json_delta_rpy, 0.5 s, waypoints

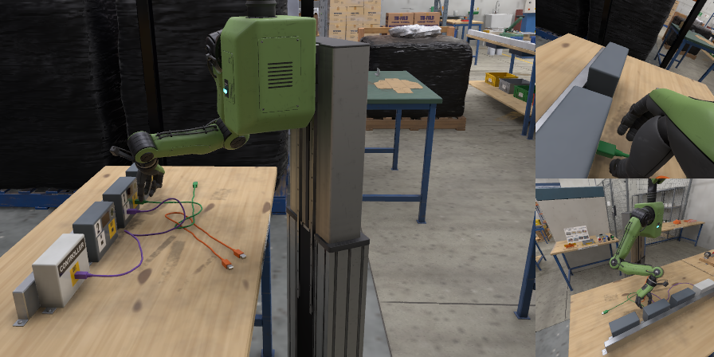R 290 -430 64, 20 -12 -97, -55 -83 -1, 34, tips 15 22 124, 24 71 125, 6 71 125, -10 40 66. Base. Camera 443 1063 645, -33 -88 -35, -93 36 -2

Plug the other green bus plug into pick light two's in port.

{"arm": {"position": {"x": -41.9, "y": 25.4, "z": 19.6}, "rotation": {"roll": -0.5, "pitch": -4.6, "yaw": 2.2}, "grip": 0.34, "thumb": {"thumb_x": 0.1, "thumb_y": 0.8, "thumb_z": 0.3}, "index": {"index_x": 0.3, "index_y": 0.4, "index_z": -0.1}, "middle": {"middle_x": 0.0, "middle_y": -0.5, "middle_z": 0.2}, "ring": {"ring_x": 0.0, "ring_y": 0.0, "ring_z": -0.4}}}
